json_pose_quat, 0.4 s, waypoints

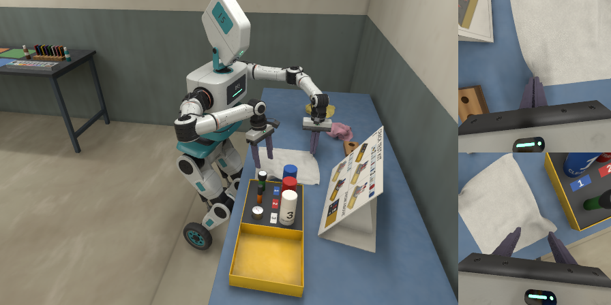R 411 -252 74, 18 2 -98, -29 -95 -7, 74. L 564 2 21, 3 -8 -100, -95 -31 0, 2. Base. Camera 813 -1298 888, -40 72 -57, 88 48 -1
{"right": {"position": [0.411, -0.252, 0.074], "rotation": [0.021, -0.985, 0.150, -0.086], "gripper": 0.074}, "left": {"position": [0.564, 0.002, 0.021], "rotation": [0.026, 0.807, -0.589, 0.035], "gripper": 0.002}, "base": [0.000, 0.000, 0.000]}

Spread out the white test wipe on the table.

{"right": {"position": [0.400, -0.264, 0.063], "rotation": [0.024, -0.991, 0.020, -0.133], "gripper": 0.082}}
